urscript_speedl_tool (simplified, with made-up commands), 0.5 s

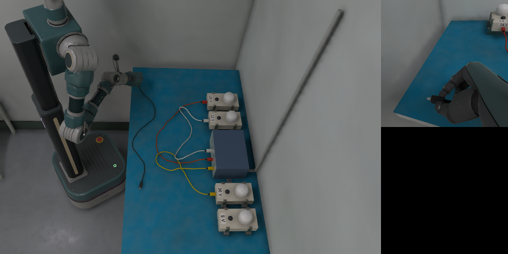R -167 1406 1274, -1 74 67, 100 -1 3, 0, tips 15 35 124, 16 57 126, 7 44 67, -10 40 59, -21 40 53. Base. Camera 2224, 7 82 56, 100 -9 0

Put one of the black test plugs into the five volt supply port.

speedl(in_tool([-0.114, 0.135, -0.138, -0.46, 0.00, 0.50]), a=5)
rq_move(255)
set_thumb([0.006, 0.031, -0.019])
set_index([0.007, -0.028, -0.020])
set_middle([0.000, 0.002, -0.005])
set_ring([-0.001, 0.002, -0.002])
set_little([-0.001, 0.002, -0.002])
set_base([0.000, 0.000, 0.000])
